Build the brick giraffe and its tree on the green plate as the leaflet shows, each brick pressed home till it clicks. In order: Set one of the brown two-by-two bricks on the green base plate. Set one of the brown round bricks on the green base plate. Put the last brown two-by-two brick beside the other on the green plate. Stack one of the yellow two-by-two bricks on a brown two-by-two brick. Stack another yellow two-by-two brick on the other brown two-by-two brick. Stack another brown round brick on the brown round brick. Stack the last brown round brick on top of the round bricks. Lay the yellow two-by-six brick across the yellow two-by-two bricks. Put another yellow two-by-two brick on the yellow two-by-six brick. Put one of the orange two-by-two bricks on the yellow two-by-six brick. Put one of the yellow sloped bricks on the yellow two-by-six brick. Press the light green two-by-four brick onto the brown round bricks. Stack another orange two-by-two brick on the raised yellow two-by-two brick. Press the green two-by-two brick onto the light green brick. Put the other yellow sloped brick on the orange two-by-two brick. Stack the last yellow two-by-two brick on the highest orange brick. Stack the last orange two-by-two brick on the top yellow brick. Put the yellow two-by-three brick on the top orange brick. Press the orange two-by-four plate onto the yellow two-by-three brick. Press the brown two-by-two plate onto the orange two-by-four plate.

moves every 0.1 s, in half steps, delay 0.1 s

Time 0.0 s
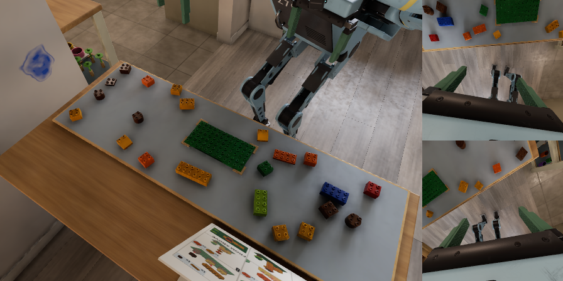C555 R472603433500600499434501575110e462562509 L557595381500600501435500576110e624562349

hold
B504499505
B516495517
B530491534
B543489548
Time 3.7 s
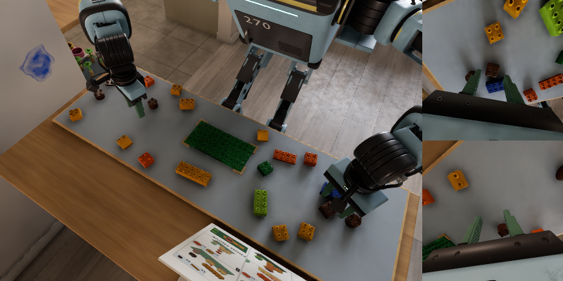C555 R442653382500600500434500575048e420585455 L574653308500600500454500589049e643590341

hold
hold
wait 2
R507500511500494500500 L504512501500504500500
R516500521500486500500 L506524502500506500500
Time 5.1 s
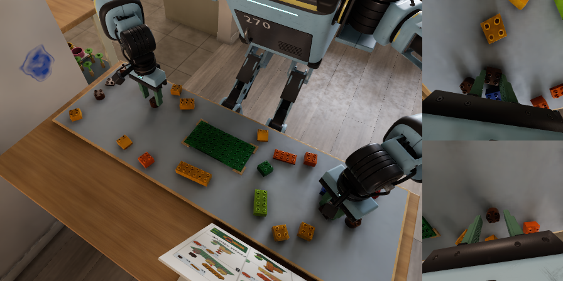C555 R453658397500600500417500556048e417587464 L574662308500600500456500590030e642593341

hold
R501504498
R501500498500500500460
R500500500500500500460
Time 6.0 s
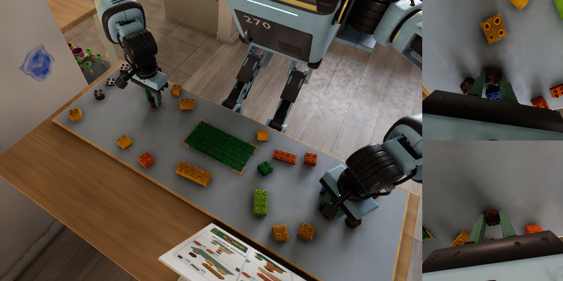C555 R453660398500600500416500554030e417588464 L574662308500600500456500590030e643593341

L500488500
L500474500
L500460500
R500498500 L499456502e506480502
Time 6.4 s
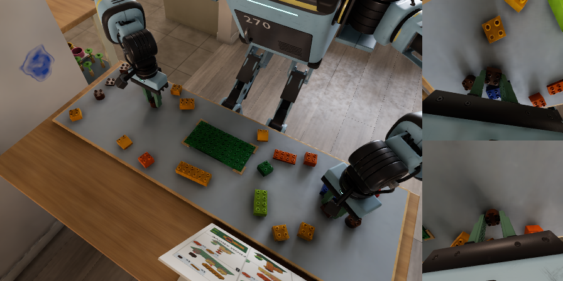C555 R453660398500600500416500554030e417588464 L574658308500600500456500590030e643592341

R500486500e501488498 L499472502
R500474500 L500490500
R501462498
R500458500
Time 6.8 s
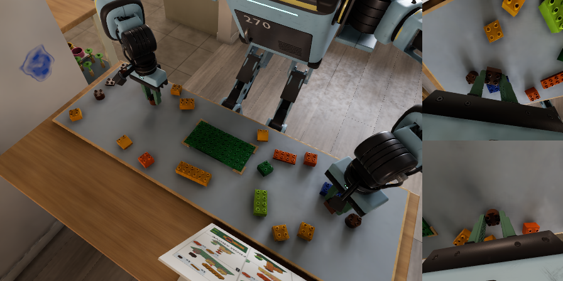C555 R453657398500600500416500554030e417586464 L574653308500600500456500590030e643589341

R500470500
R500490500
hold
R500500500
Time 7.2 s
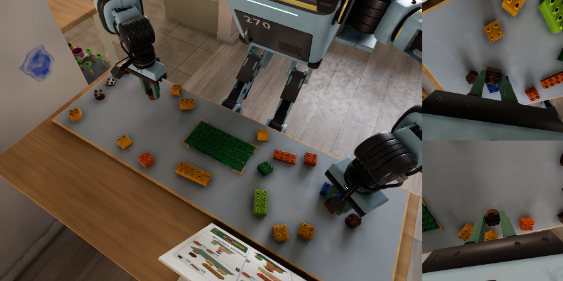C555 R453651398500600500416500554030e417584465 L574653308500600500456500590030e643589341

R503500500
R511498491
R523498482
R536498473
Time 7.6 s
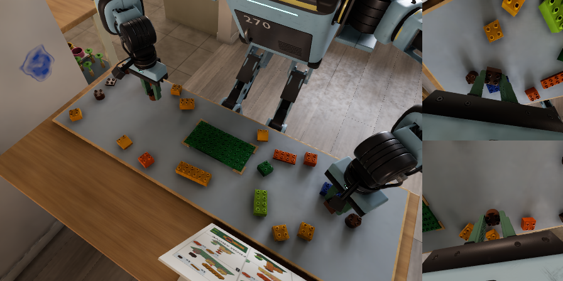C555 R455651396500600500416500554030e418584464 L574653308500600500456500590030e643589341

R547496463e517488446
R558494453500498500500
R571494444
R576498441
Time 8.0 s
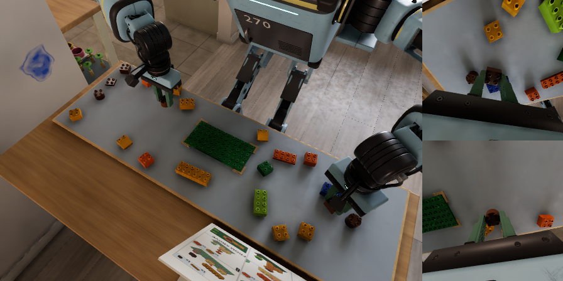C555 R466650387500600500416500554030e422582452 L574653308500600500456500590030e643589341

R579498438e546496418
R575502443498498499500 L500500500
R568504447
R555512457
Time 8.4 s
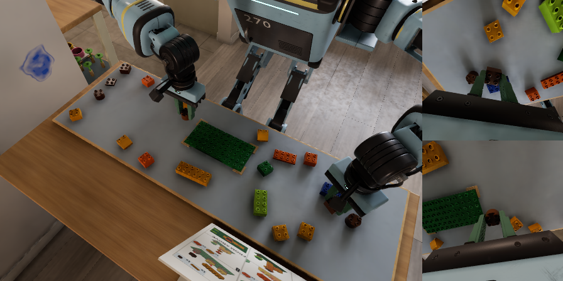C555 R483650375500600500415500553030e432582433 L574653308500600500456500590030e643588341

R540516468499498502500
R523520482
R508520494
R500514500
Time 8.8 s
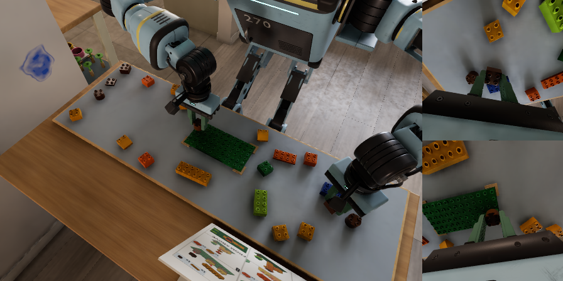C555 R491654369499600500415499552030e439585424 L574653308500600500456500590030e643588341

hold
hold
hold
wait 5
R497506495499500507500e506494492
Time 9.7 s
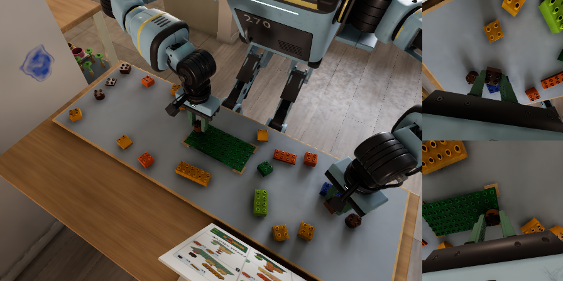C555 R491655369500600500415500552030e439586424 L574653308500600500456500590030e643588341

R495514490497500513500e517488483
R496516492497500510500e514494486
R497510495e503506497
R493508499e500506500
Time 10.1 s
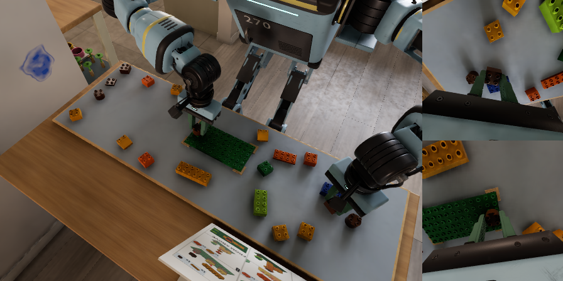C555 R490658367493600498415495552030e441584422 L574653308500600500456500590030e643589341

R493504499e499500502
R496506499501500498500e495508503
R497508500501500496500e493510505
R498514499502500491500
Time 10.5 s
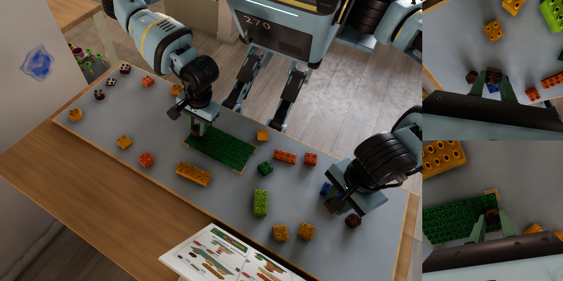C555 R489658367494600499415496552030e441586422 L574653308500600500456500590030e643589341

R500522500503500490500
R500522500501500493500
hold
hold
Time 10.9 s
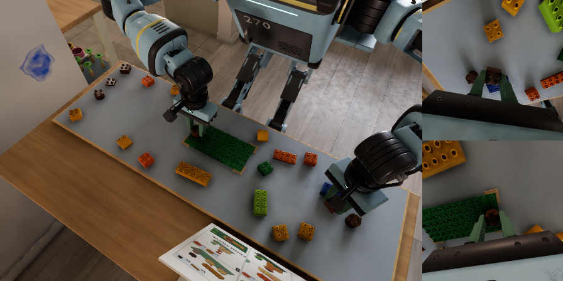C555 R489659367500600499415500552030e439588424 L574653308500600500456500590030e643589341

R500510500
R500502500500500500510
R500500500
R500498500
hold
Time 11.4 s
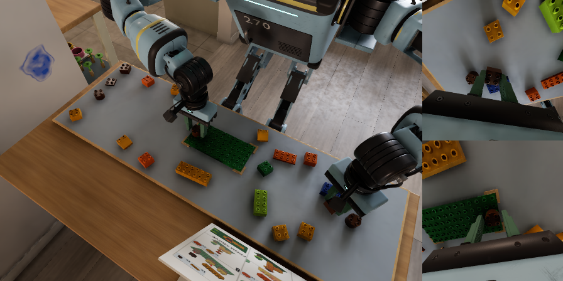C555 R489659367500600499415500552040e439588424 L574653308500600500456500590030e643589341

R500496500 L499498502
R499484502 L491494508500492500500
R496472505500498500508 L479490516500486500500
R480466520501492498500 L465488526500484500500
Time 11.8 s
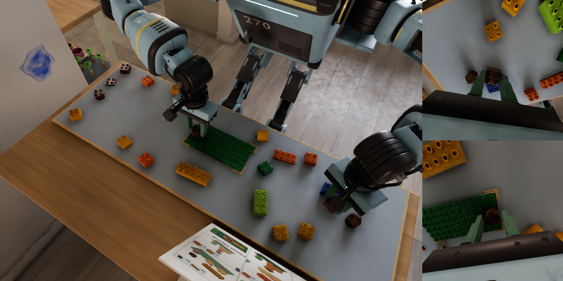C555 R489657367500600499415500552040e439587424 L574652309500600500454500589030e643589341

R464468540503488500500 L453488537500482500500
R447474557500488500500e453480562 L440488549500482500500
R435480571500488500500e448482577 L431488557502482501500
R429486578500488500500e445486593 L424488562502482501500
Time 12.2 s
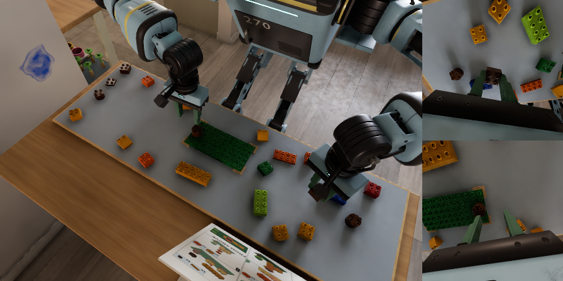C555 R482650375500600500411500546048e432583433 L564650316500600500443501582030e637588338

R429490581501488498500 L423490563500482500500
R429492581503488500500 L420494563500482500500
R427494580502488501500 L419498565502482501500e421492485
R427496580500488500500 L420498563502482501500
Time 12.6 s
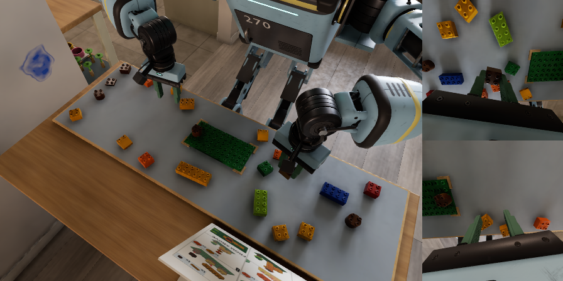C555 R465648393500600500407500537048e420582455 L546647330501600500432500573030e623587334

R426498581500488500500e480506614 L423500563499482502500
R426500581502488501500e488504613 L427508559500482500500
R427502580503488500500e497510612 L434514554502482501500
R429504578501488498500 L450520541502482501500
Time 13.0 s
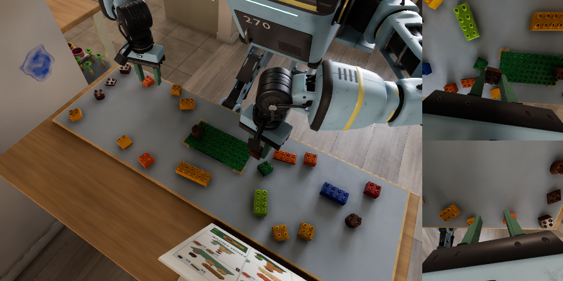C555 R449647411500600499404500528048e416583480 L529648344501600500422501563030e605586332

R429506578500488500500 L464526530499484502500
R431508578502488501500 L481528516499490502500
R438508570502488501500 L495522503500496500500
R447512557500488500500 L501514498
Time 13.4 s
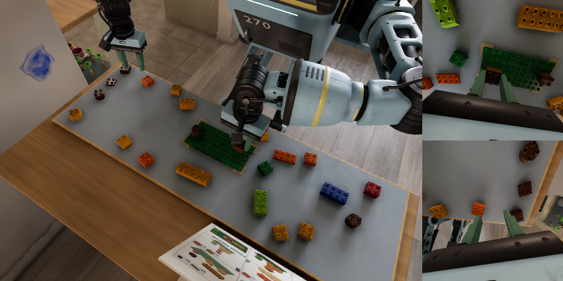C555 R433649428500600500402501519048e418587504 L521653351500600500416500554030e595589333

R458516546500488500500
R474518528502490501500 L500500500
R490518512502494501500
R497512503
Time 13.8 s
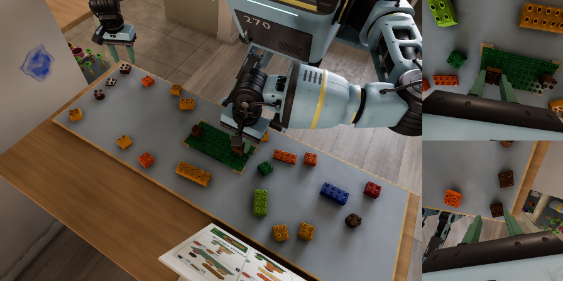C555 R423652438500600500401500510048e422590515 L521655351500600500415500553030e595590333

hold
hold
hold
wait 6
R492506501500502500500 L499514502493500499500
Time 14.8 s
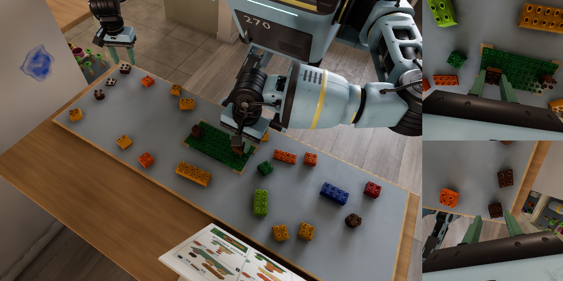C555 R423653439500600500400500509048e422591516 L521655351500600500415500553030e595590333

R486514501 L497528500484500497500
R489524501500502500500 L497524497
R497530500500504500500 L498514496
R500526500 L501508493
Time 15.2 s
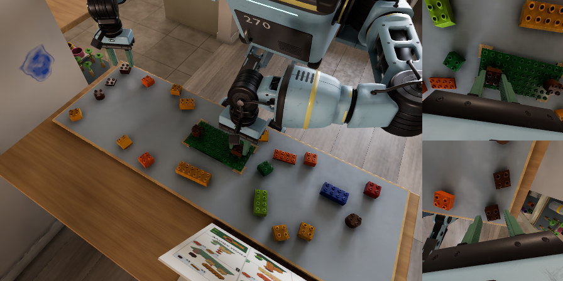C555 R421656439500600500401500511048e422591515 L520659351502600493415505553030e592591333

R500516500500500500460 L502508491
R500508500500500500460
R500502500500500500460 L501508498504500501500
R500500500500500500469 L501516498509500502500
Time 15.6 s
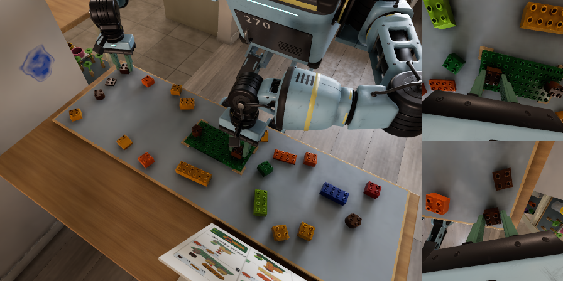C555 R421660439500600500401500512031e422591515 L520659350501600493415505553030e593591333

L501524498512500502500
L501522498
hold
hold
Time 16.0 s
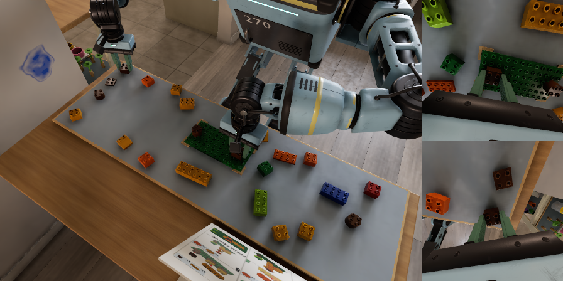C555 R421660439500600500401500512031e422591515 L520660350500600500415500553030e594593333

R500498497
R500488497
R500476497
R498462499
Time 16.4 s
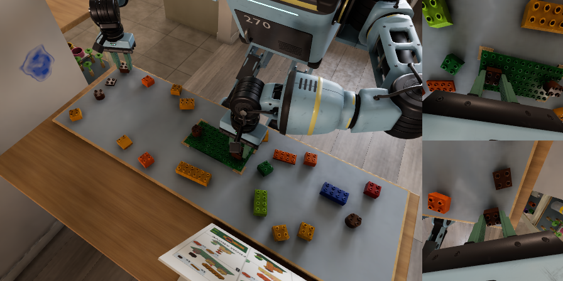C555 R421658439500600500401500512031e422591515 L520660350500600500415501553030e594593333

R498456499
R500472497
R500492497
hold
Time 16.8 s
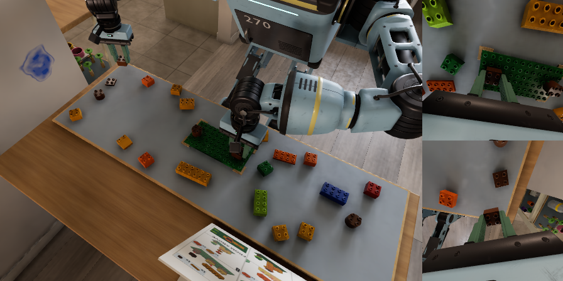C555 R421651439500600500401500512031e422590516 L520660350500600500415501553030e594593333

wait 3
R497502497
hold
R500502497
hold
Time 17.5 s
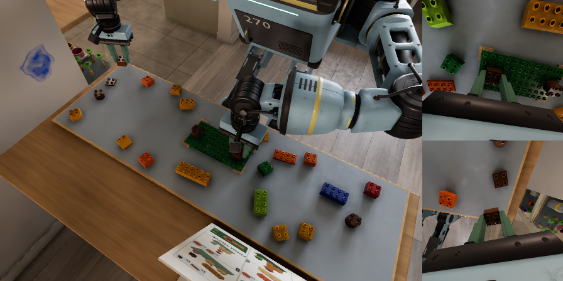C555 R421651439500600500401500512031e422590516 L520660350500600500415501553030e594593333

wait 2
L500510500
L500502500502500501510e500494500
L500500500
hold
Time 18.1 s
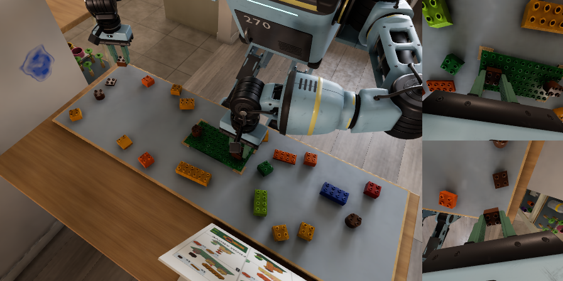C555 R421652439500600500401500512031e422590516 L520660350500600500415500553032e594592333

hold
R501500498 L500498500
R511500491500504500500 L500486500
R522498480500508500500 L503470497500498500508
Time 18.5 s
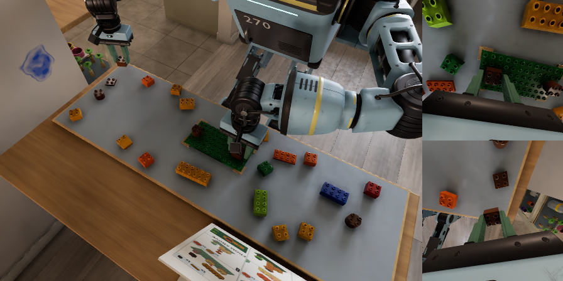C555 R421651438500600500401500512031e422590515 L520660350500600500415500553040e595592333

R533496467500508500500 L511462481
R545496457500508500500e480486452 L524462463500498500500
R558494444500510500500e479480435 L538468443500498500500
R567492436500510500500e479480422 L549474426500498500500
